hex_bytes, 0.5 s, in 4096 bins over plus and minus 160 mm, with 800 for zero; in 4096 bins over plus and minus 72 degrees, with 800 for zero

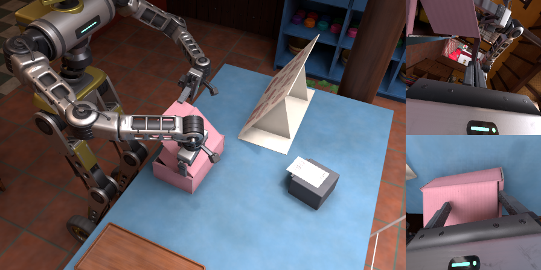R -19 918 825, -1 94 33, -47 29 -83, 110. L -64 839 1014, -36 4 -93, 21 -97 -12, 2. Base. Camera 1023, 1 70 71, 100 -1 0

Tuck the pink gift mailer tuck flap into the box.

8008008008008008000008B562B8147517FDCCBFFB800800800
